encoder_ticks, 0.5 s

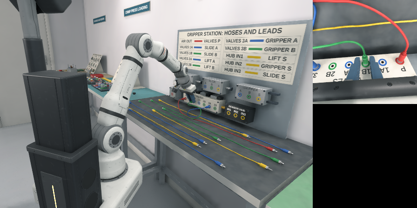R joints 19 24 94 -14 34 26, 662 -240 71, 41 -29 -87, 58 82 0, 21. Torso joints 345. Base. Camera -528 -422 408, 90 32 -30, 34 -94 2
2265,2318,3122,1885,2432,2347,21,345,0,0,2048

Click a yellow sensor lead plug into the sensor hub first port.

2275,2182,3248,1790,2483,2542,21,345,0,0,2048
